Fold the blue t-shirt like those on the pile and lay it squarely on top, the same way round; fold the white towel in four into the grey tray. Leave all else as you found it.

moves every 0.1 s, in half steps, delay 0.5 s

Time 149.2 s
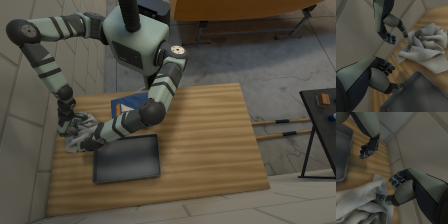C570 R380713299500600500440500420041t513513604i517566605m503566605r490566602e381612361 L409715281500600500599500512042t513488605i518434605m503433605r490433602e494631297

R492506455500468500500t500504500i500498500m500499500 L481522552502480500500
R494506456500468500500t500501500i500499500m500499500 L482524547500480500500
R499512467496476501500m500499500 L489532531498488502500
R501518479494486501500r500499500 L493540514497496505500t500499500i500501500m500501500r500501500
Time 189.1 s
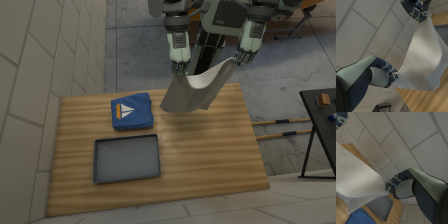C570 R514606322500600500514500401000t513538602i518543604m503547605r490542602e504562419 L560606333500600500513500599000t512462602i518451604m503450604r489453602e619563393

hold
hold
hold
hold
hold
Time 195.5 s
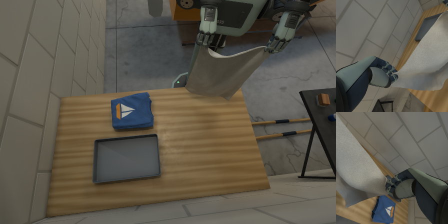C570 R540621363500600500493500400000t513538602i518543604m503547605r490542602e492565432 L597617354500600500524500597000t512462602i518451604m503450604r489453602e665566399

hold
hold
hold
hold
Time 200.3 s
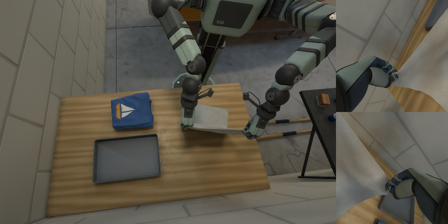C570 R528677300501600508493508401000t513538602i518543604m503547605r490542602e502597379 L591671289501600508524492597000t512462602i518451604m503450604r489453602e641596358

R497538488494500501500 L498536490494500501500
R499534488494500501500 L500536490494500501500
R500520492 L501522496
R500506500 L500506502498500500500
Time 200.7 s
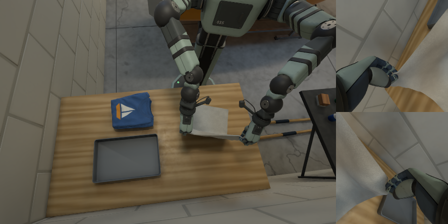C570 R527685295500600505493505400000t513538602i518543604m503547605r490542602e504603376 L590679285501600505524495597000t512462602i518451604m503450604r489453602e638601355

hold
hold
hold
hold
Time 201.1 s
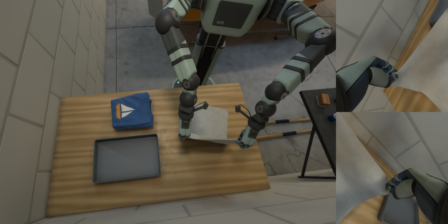C570 R527692292500600501493501400000t513538602i518543604m503547605r490542602e505609374 L590687282500600501524499597000t512462602i518451604m503450604r489453602e638607353

hold
hold
hold
hold
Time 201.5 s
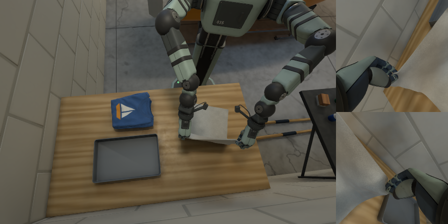C570 R527693292500600500493500400000t513538602i518543604m503547605r490542602e505610374 L590687282500600501524499597000t512462602i518451604m503450604r489453602e638608353

hold
hold
L500498502
hold
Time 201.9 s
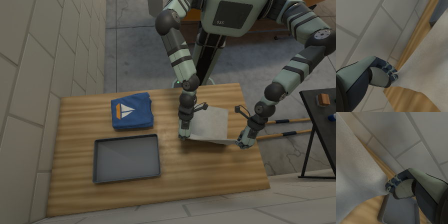C570 R527693292500600500493500400000t513538602i518543604m503547605r490542602e505610374 L590687282500600501524499597000t512462602i518451604m503450604r489453602e638608353

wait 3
R503498522496500501500 L505498523496500501500
R505498542494500499500 L510500543492500502500
R508496554492500500500e465490518 L510498553490500502500
R508498554492500500500 L510498553492500502500
R507508548492500502500 L509510549492500502500
R505518542492500502500 L508522545492500500500
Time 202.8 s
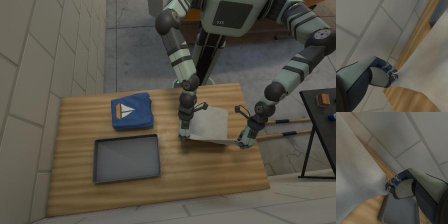C570 R527693292500600500493500400000t513538602i518543604m503547605r490542602e505610374 L590687282500600501524499597000t512462602i518451604m503450604r489453602e638608353

R505526540492500502500 L510530543494500499500
R507526541492500502500 L510528543494500501500
R508524543494500499500 L510526545492500502500
R506522544492500500500 L511524547492500502500
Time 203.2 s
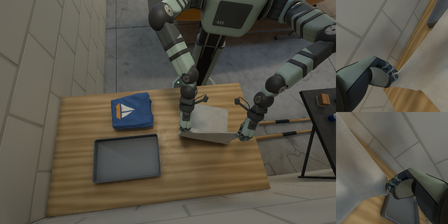C570 R528693301500600495493495400000t513538602i518543604m503547605r490542602e498607377 L592687291499600495524505597000t513462602i518451604m503450604r489453602e646605355

R506522544492500502500 L509526547492500502500e514520497
R507524541492500502500 L508526543492500502500e511524495
R507528539492500502500 L507530539492500502500
R504532536492500502500 L508534537492498502500
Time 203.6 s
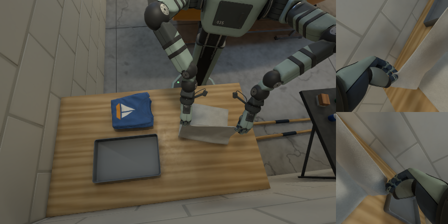C570 R530697309498599489493489401000t513538602i518543604m503547605r490542602e495607379 L594693300498599489524511596000t513462602i518451604m503450604r489453602e650605356

R504532536492500502500 L508536537492498500500
R506532536492500502500 L507534537492500500500
R506530536492500500500e497532495 L507534537492500502500
R506530536492500500500 L507534537490500502500
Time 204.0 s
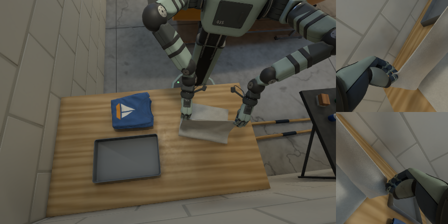C570 R531702318498599483493483402000t513538602i518543604m503547606r490542602e493610379 L595698309497599483524517596000t513462601i518451604m503450604r489453602e653608356

R504532536492500502500 L507536537490500502500
R504532534492500502500 L507536537492500502500
R506534534492500502500 L506538536492500502500
R505536532492500502500 L506540534492500500500
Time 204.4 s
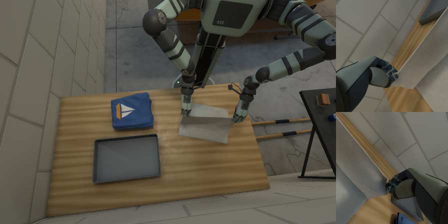C570 R532709325496597477493477403000t513538602i518543604m503547606r490542602e493614378 L597706316497597478523523595000t513462601i518451604m503450604r489453602e653614354

R505538532492500502500 L506542534492500500500
R503538532492500500500 L507542531492500502500
R503538532492500500500 L508542533492500502500
R505536532492500502500 L505542532492500502500
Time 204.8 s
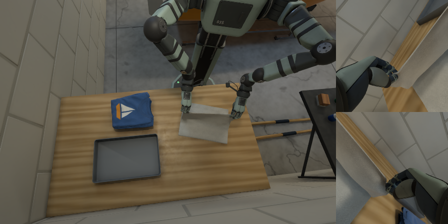C570 R533716332496596472494472404000t513538602i518543604m503547606r490542602e493620377 L598714324495596471523529593000t513462601i518451604m503450604r489453602e651620353

R504534528492500502500 L505540530492500502500
R503532524492500502500 L504536526494500501500
R503532522492500502500 L503536524494500499500
R505530521494500501500 L505534521494500499500
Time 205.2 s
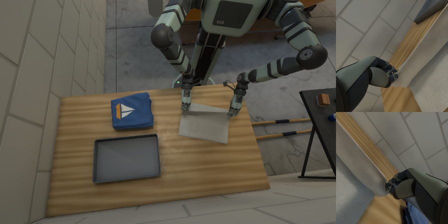C570 R534724338495594466494466406000t513538602i518543604m503547606r490542602e501625372 L600723330495594466523535591000t513462601i518451604m503450604r489453602e640624351

R503518514496500501500 L503522514
L501508506498500500500
hold
L500498502
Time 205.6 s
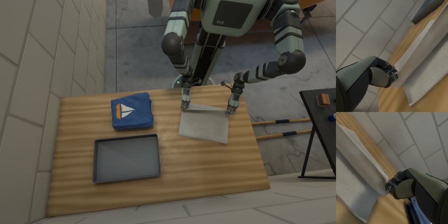C570 R535732343494592461494461408000t513538602i518543604m503547606r490542602e511633369 L600731336493592461523540589000t513462601i518451604m503450604r489453602e627632351

hold
hold
R498500500 L500498500
L500500498
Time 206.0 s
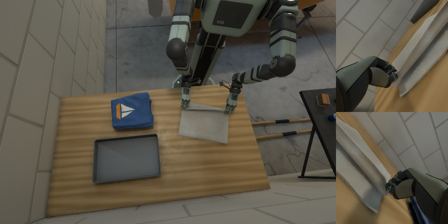C570 R536736346494591458495458409000t513538602i518543604m503547606r490542602e515638369 L601736338493591458523542588000t513462601i518451604m503450604r489453602e624639352

hold
hold
hold
hold
R500504510494502501500 L504504509494500501500
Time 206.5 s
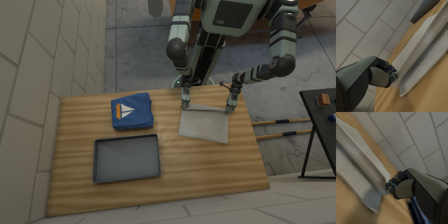C570 R535736346493591458495458409000t513538602i518543604m503547606r490542602e515638369 L601736338493591458523542588000t513462601i518451604m503450604r489453602e624638352

R502510518488502501500 L506510515490498502500
R503514522488500501500 L504514519488498501500
R503514524488500503500 L504512519488500501500
R503514524488500503500 L504512518486500501500
R503512522488500501500 L504512518488500503500
R501508514 L503508512492500502500
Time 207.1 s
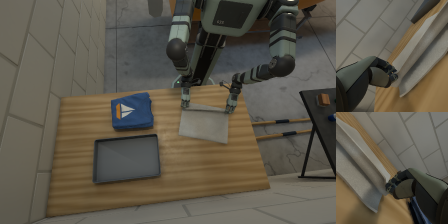C570 R535737346493590457495456410000t513538602i518543604m503547606r490542602e515639369 L601737338493590457523544587000t513462601i518451604m503450604r489453602e623640352

R501502506496502501500
hold
hold
R499498504504498499500 L501498504504500499500i499507498
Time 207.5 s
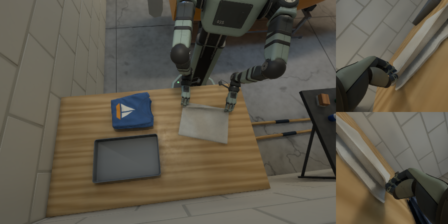C570 R536739350492586450495450414000t513538602i518543604m503547606r490542602e520647370 L602739341492586450522550584000t513461601i518451604m503450604r489453602e620647354

R499496506506498499500t501506498i499497499m500496498r500501500 L501498506508500498500t502493498
R502496508508500500500t501496501i499504501m500501499r500507500 L502498508508500498500t501498499i499505499m501501500r500499500
R502498508508500500500t500492502i500505501 L502498508508500498500t501505502i499500500m501499501r500496500
R500498508508500500500t500487502i500509501m501505499r500509500 L501498506508500498500t500514502i500494500m500495501r500493500
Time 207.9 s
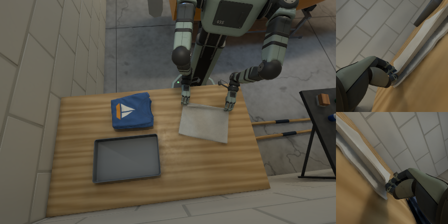C570 R536741352491584446495445416000t512538602i518543604m503547606r490542602e521650371 L602740343491584446521555581000t513461601i518451604m503450604r489453602e619650355

R500496508508500498500t500492502i500505501m501501499r500503500 L502498508508502498500t500511503i500498501m500499501r500496500
R501496514512500497500t500493501i499508501m501503499r500505500 L501496514512502499500t500511501i500495500m500496500r500494500
R505498521518500496500t500498500i499507501r500502500 L503496520518500498500t500504501i500499500m500499500r500498500
R503498524520500497500t500495500i499510500m500504499r500506500 L503498524520500497500t500505500i500495500m500495500r500495500
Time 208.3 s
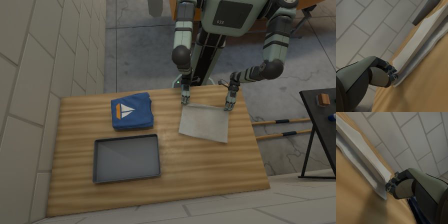C570 R537740353492586449495449414000t512538602i518544604m503548606r490543602e521648370 L602740343492586449522551583000t512462602i518451605m503450604r489453602e620648355

R503498524520498497500t500499500i500507500m500500499r500502500 L503498524520500497500t500501500i500499500m500499500r500499500
R503498524520498497500t500496500i500509500m500501498r500504500 L501498524519500496500t500504500i500496500m500496500r500496500
R503494522520500497500 L503494522519500496500t500501500i500499500m500499500r500499500
R502476516516502496500t500494500i500511500m501503498r500506500 L504476516516500498500t500504500i500496500m500496500r500495500
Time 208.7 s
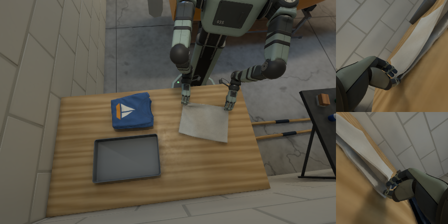C570 R537740355493589456495455411012t512527604i518550605m503554606r490551602e519645370 L602740345493589456523545586014t512474604i518447606m503447605r489448602e621646354

R500458510514500497500t500496500i499508500m501500499r500503500 L502456508514500499500t500501500i500499500m500499500r500499500
R501448506512500497500t500494500i499510500m501502499r500506500 L499446504512500497500t500504500i500496500m500496500r500496500
R501448506510500498500 L501448504510500498500t500501500i500499500m500499500r500499500
R503450505510500498500t500494500i499511500m501502499r500506500 L501452504508500500500t500505500i500496500m500496500r500496500
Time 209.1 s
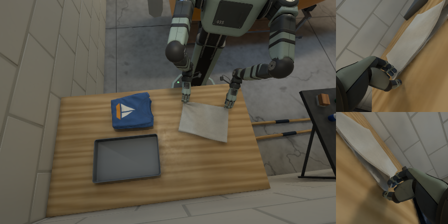C570 R538740360495595469495469405022t512524604i518557605m503559606r490555602e513642370 L603740350496595469524531592020t513477604i518444605m503444605r489444602e626642352

R507454505510500498500t500494500i499511500m501502499r500506500 L495456507510502500500t500507500i500493500m500494500r500494500
R497466503m501501500 L500464502t500508500i500493500m500493500r500493500
R492482500m501498500 L508480498i500495500
R500492498m501496500
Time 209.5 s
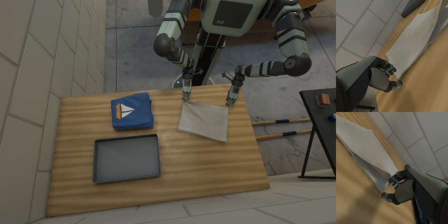C570 R538733363497598480493480402033t512519604i518563605m503565605r490560602e499636374 L603733353498598480524520595026t512480604i518441605m503441605r489441602e641635351

R500500498500500500500i500504500m502494500
Ri500502500m502493500
Rm501493499
Ri499500500m501494499 L501498504
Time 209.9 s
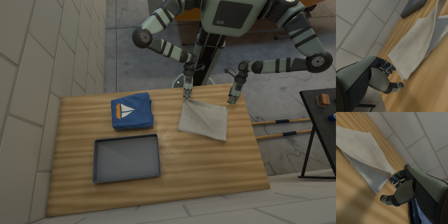C570 R538724364498599486493486401047t512512604i517571605m503572605r490567602e476644391 L603724354498599487524513596039t512486605i518435605m503435605r489435602e667639359

Rm500495499
R501500504i499498501
R501500504i499498501m500497500
hold
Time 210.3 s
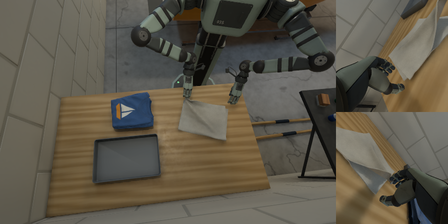C570 R538723363498599486494486401048t512511604i518572605m504571605r490568602e476644392 L603724353498599487525513596044t512489604i518433605m503432605r489432602e668639359

Ri499498500
Rm501500500
Ri499498499m500501500
hold
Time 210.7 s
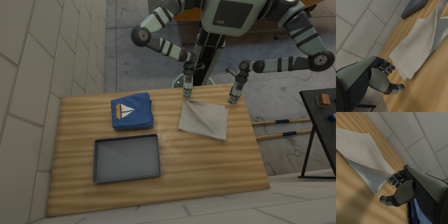C570 R538723363498599486493486401045t512511604i518571605m504566605r490568602e476644392 L603723354498599487525514596044t512489604i518433605m503432605r489432602e668639359

Rm500502500
Ri500498500m500503501
Rm500504501
Ri500497500
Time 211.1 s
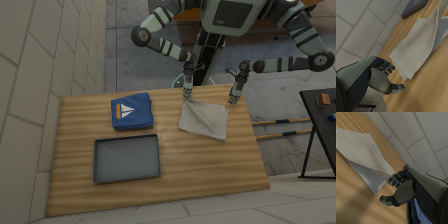C570 R538723363498599486493486401043t512511604i517569605m504564605r490568602e476644392 L604723354498599487525514596044t512489604i518433605m503432605r489432602e668639359

Rm500504501
Ri499497500
hold
Rm501502500
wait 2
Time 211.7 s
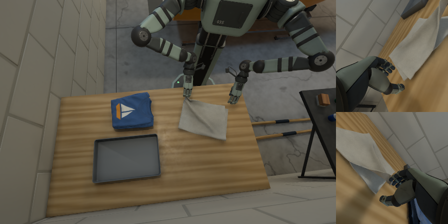C570 R538723363498599486493486401044t512511604i518569605m503566605r490568602e476644392 L603723354498599487525514596044t512489604i518433605m503432605r489432602e668639359

L484498485500512500500t500498500i500502500m500502500r500502500e500490502
L466496469502526500500t501495500m500501500r500504500e490476492
Re495504507 L458494460502532500500t500498500i500501500m500501500r500501500
Rm500501499 L458494458502534500500t500496500i500504500m500504500r500504500
L458494460502534500500t500496500i500505500m500505500r500504500
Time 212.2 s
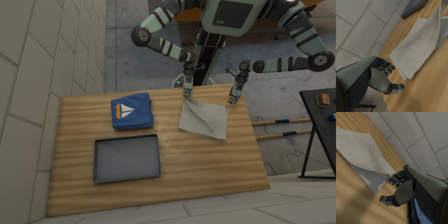C570 R538723363498599486493486401044t512511604i518567605m503568606r490568602e476644392 L603723354498599487525514596044t512489604i518433605m503432605r489432602e668639359

L456492461502532500500i500505500m500505500r500505500
L458492460502532500500t500496500i500504500m500505500r500504500
Rm501501500 L458494460502532500500t500497500m500501500r500505500
L458494460502532500500t501491498i500505499m500502499
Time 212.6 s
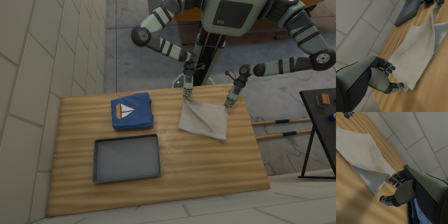C570 R538723363498599486493486401044t512511604i518567605m503568606r490568602e476644392 L597723347496599488541512590039t513486605i518434605m503434605r489435602e666635358

L457494463502532500500t500498500i500503500m500502500
Rm501500500 L451500474502532500500i500501500
Ri500500499 L447506485502530500500t500499500i500501500m500501500r500502500
Rm500500501 L445510492500530498500t500501500i500501500m500501500
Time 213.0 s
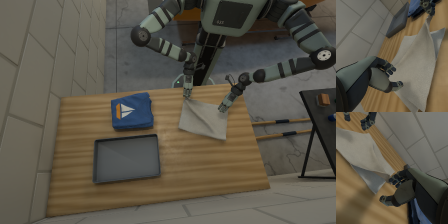C570 R538723363498599486493486401044t512511604i517567605m503568605r490568602e475644393 L587722338495599491562510578029t513482605i518440605m503440605r489440602e661630355

L443510493500530498500t500497500i500503500m500504500e455516492
L443510493500530500500t500497500i500501500m500501500e451518493
Rm500499500 L445512492500530500500t499500500r500501500e445516494
Ri500501501 L444510490500530500500t499498500i500501500m500502500e444514496
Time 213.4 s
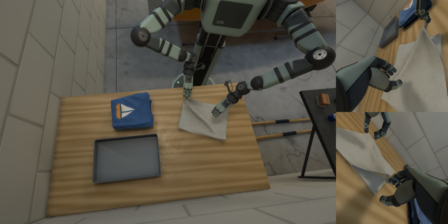C570 R538723363498599486493486401044t512511604i517567605m504568605r490568602e475644393 L577722331494600495579508561024t513479604i518443605m503442605r489443602e654627353

L444510490502528500500t500497500i500502500m500502500r500502500e442518499
L445510492500528498500t500500501i500501500m500501500e439520502
L445510492500530498500t500498500i500502500m500503500e435524504
Rm500499500 L445510492500530500500t500497499i500502500m500501500r500501500
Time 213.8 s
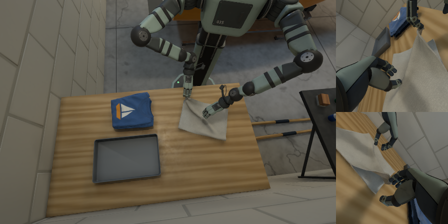C570 R538723363498599486493486401044t512511604i518567605m503569606r490568602e476643392 L565724329494600496590507542019t513476604i518445605m503444605r489445602e644630351

Ri499501500 L447512492500528500500t500498500i500501500
Rm500498500 L459524499500518498500t500498500
L468536503500510498500t501494498i500503499m500502499
Rm500498499 L475542506500506498500t500499500i500501500m500501500
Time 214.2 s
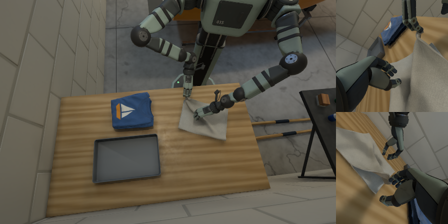C570 R538723363498599486493486401044t512511604i518567605m503568606r490568602e476644392 L553727326494600498597506521017t513475605i518446605m503445605r489447602e631633351

Ri500501500 L479540505500504498500t500502500
L489524505i500499501
Rm501499500
Rm501500500 L502500502
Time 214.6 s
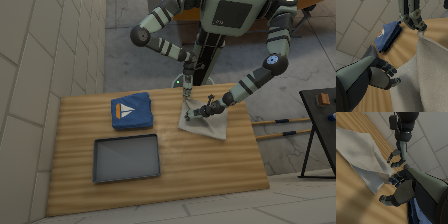C570 R538723363498599486493486401044t512511604i517567605m503568606r490568602e476644392 L542731325495600500600505505013t513473604i518447605m503446605r489447602e618639353

hold
hold
Ri500501500
hold
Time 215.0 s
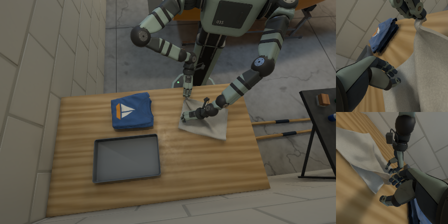C570 R538723363498599486493486401043t512511604i517568605m503567605r490568602e476644392 L538738326497600500600503502013t513473604i518448605m503447605r489447602e610647357

L503496503
L505496503
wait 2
Rm499500500
hold
Ri500500499 L502500502
